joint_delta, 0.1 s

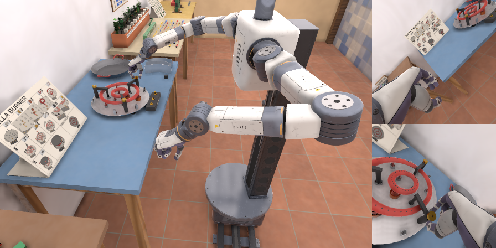R joints 66 56 -81 79 54 -47 44, 660 -388 115, 0 0 -100, 99 -14 0, 15, tips 16 26 123, 15 67 125, 6 45 69, -10 42 61, -22 41 55. L joints 65 101 -78 122 85 -40 4, 420 410 223, 0 -1 -100, -94 34 0, 25, tips 15 -27 124, 24 -67 126, 7 -67 126, -10 -40 66, -21 -40 60. Torso joints 767. Base. Camera 380 981 819, -2 -78 -63, -100 3 -1

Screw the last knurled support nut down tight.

R500500500500500500500499t488502500i511498500m500500499r500500500l501500499 L500500500500500500500499t500500500m500500500r500500500l500500499 B500500500
